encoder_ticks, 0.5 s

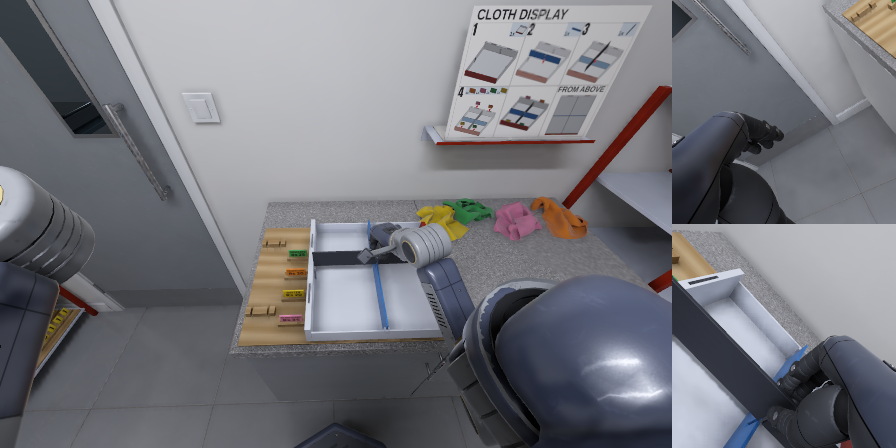R joints 91 22 -76 123 18 -81 8, 435 -325 119, 13 -5 -99, 98 -17 14, 0, tips 16 39 123, 21 53 125, 4 50 125, -12 46 121, -28 49 109. L joints -7 108 85 114 -78 -109 -123, 357 383 263, -1 0 -100, -94 34 0, 96, tips 15 12 123, 21 -106 124, 4 -106 125, -13 -107 122, -28 -104 102. Torso joints 651. Base. Head -26 44. Camera 107 -37 646, 64 -32 -70, -44 -90 0
3085,2300,1181,3446,2252,1125,2136,0,16,39,123,21,53,125,4,50,125,-12,46,121,-28,49,109,1972,3275,3014,3343,1159,805,653,96,15,12,123,21,-106,124,4,-106,125,-13,-107,122,-28,-104,102,651,0,0,2048,1749,2552

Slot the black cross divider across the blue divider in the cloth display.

3089,2297,1177,3439,2255,1133,2127,0,15,69,108,19,30,113,5,43,122,-11,42,119,-28,49,109,1972,3275,3014,3343,1159,805,653,96,15,12,123,21,-106,124,4,-106,125,-13,-107,122,-28,-104,102,651,0,0,2048,1749,2552
